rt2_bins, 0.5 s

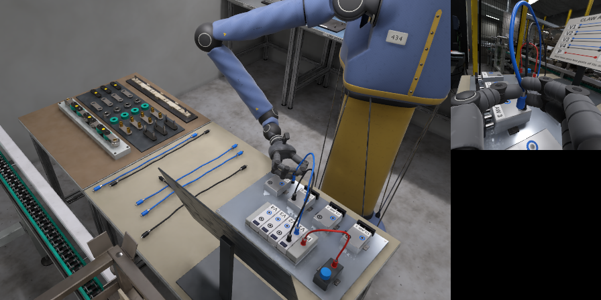R 501 -301 125, 86 51 -1, 51 -85 11, 0, tips 0 -17 159, 15 2 158, -15 9 161. Base. Camera 1529 -246 1087, -73 -23 -65, -31 95 2

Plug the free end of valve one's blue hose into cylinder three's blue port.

0 150 159 122 129 134 55 255 128 128 128 128 128 128 128 128 128 128 128 128
